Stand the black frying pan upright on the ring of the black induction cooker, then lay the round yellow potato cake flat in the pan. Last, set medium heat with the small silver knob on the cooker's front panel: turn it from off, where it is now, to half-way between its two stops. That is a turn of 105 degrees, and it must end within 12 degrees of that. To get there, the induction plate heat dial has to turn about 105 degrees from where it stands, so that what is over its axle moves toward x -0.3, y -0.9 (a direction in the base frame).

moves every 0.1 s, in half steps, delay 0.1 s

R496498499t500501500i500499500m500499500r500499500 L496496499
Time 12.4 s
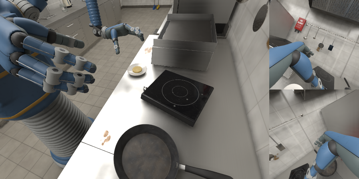C546 R459545329576556533542496409154t526483696i537667699m507668700r478668694e329464265 L482598451544536418413539470154t526517696i537333699m507332700r478331694e406494535

R495504496497498500500t500509502i500491501m500491500r500491500
R498514493494496501500t500511502i500488501m500488500r500488500
R498534486487492500500t500516501i500486501m500488500r500488500
R499558479480488502500t500512500i500488500m500488500r500488500
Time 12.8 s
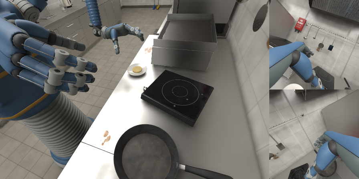C546 R460548328575557533544492411134t527495699i537654700m507656700r478657694e330464265 L481598451544536418413539470154t526517696i537333699m507332700r478331694e406494535

R500584472472482503500t500509500i500489500m500488500r500488500
R499604466465478506500t500511500i500489500m500488500r500488500
R500616462461476505500t500511500i500489500m500488500r500488500
R500620462458474505500t500510500i500489500m500488500r500488500e549552490
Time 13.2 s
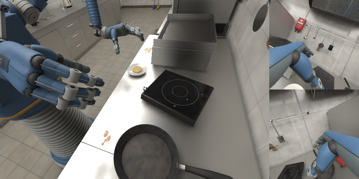C546 R460566323569566529557476421105t527509698i537639700m507641700r478641694e335470263 L481598451544537418413539470154t526517696i537333699m507332700r478331694e406494535

R500622462458474505500t500509500i500489500m500488500r500488500e552556492
R499622463458476505500t500509500i500488500m500488500r500488500e554556497
R499624463459476506500t500509500i500488500m500488500r500488500e556556503
R500624464458476508500t500509500i500488500m500488500r500488500e556556506
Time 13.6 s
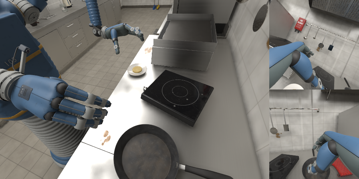C546 R460589316563575522570459441079t527520698i537624700m507626700r478626694e343480261 L481598451544537418413539470154t526517696i537333699m507332700r478331694e406494535

R501624463457476507500t500509500i500488500m500488500r500488500e558558510
R500624462457476507500t500510500i500487500m500488500r500488500
R499624463458474505500t500510500i500489500m500488500r500488500
R499622463458474505500t500511500i500494500m500495500r500495500
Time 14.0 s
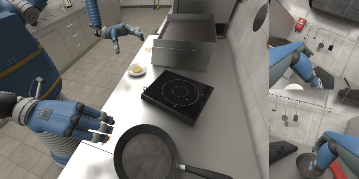C546 R461613309557582510579449467052t527532698i537609700m507610700r478611694e352490262 L481598451544537418413539470154t526517696i537333699m507332700r478331694e406494535

R499614466462476506500t500511500i500497500m500496500r500496500
R498600470465482506500t500503499i500497499
R499576479473486505500t500509498i500493499m500495499
R497552485480490502500t500502500i500499500m500499500
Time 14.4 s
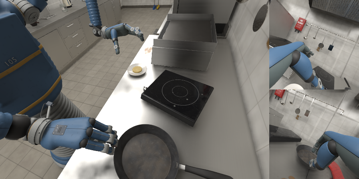C546 R461631303554584500584447488040t527540698i537605699m507607700r478607694e359498265 L481598451544537418413539470154t526517696i537333699m507332700r478331694e406494535

R499526489t500509498i500497499m500498499
Rt499500501i500504501m500501501
Rm500501500
R497496500499500502500
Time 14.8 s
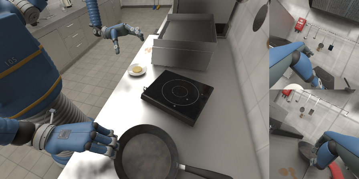C546 R461637301553585497584447494033t527546697i537604699m507605700r478607694e362502266 L481598451544536418413539470154t526517696i537333699m507332700r478331694e406494535

Rt500499500i500501500 L498496499
Rt500502500i500498500r500499500
R500500497t500506500i500493500m500496500r500495500
R502502497t500505500i500494500
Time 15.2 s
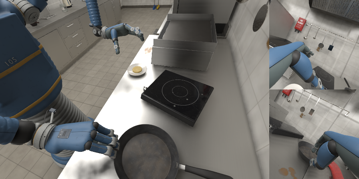C546 R461637302553585496585447495032t526546698i537603700m507605699r478605694e363502267 L482598451544536418413539470154t526517696i537333699m507332700r478331694e406494535

R505510497500500503500t500505500m500496500r500495500
R510518497t500501499i500498499m500501500
R512528497501500506500t500504499i500497499m500499500
R515536497501500506500t500501500i500500499m500497500
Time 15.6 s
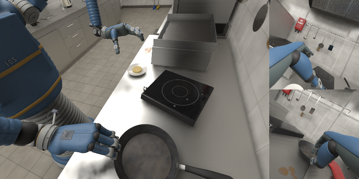C546 R463640301551586497586449495024t527551697i537598699m507603699r478600694e364504268 L482598451544536418413539470154t526517696i537333699m507332700r478331694e406494535

R517538495501500508500t500502500i500499500m500499500
R519540495501500508500t500505499i500497500m500499500
R517536495499502507500t501509498i500495499m500499499e520532513
R515532497501502506500t500498500i500502500m500499500
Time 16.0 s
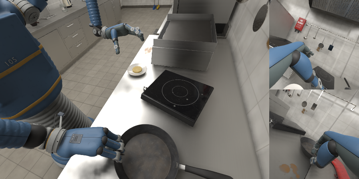C546 R466648301546589497589454495018t527554697i537596699m507601699r478600694e367507270 L482598451544536418413539470154t526517696i537333699m507332700r478331694e406494535

R511522496499502504500i500504501
R505516497t499494502i500503501m500501501r500499500
R502506497t500501501i500497500m500496500r500495500
R497502498500500500500i500495500
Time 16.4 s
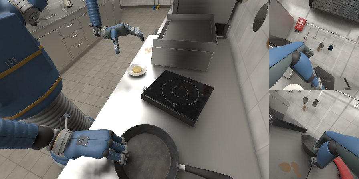C546 R469652300544590497590456494021t527553697i537598700m507600700r478600694e369510271 L482598451544536418413539470154t526517696i537333699m507332700r478331694e406494535

R496504499t500503500i500496500m500495500r500495500
Rt500503500i500496500m500495500r500495500
R496502499i500495500r500495500
R494502498t500502501m500495500r500495500
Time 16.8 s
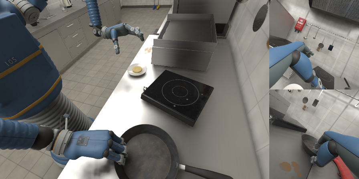C546 R468653300543590497590457494009t527558697i537593700m507594699r478593694e369511271 L482598451544536418413539470154t526517696i537333699m507332700r478331694e406494535

R493502499t499502501i500495500m500495500r500495500
Rt499502501i500495500m500495500r500499500
R493504499t499504500i500499500m500495500r500500499
Rt500501500i500498500m500499500r500498499
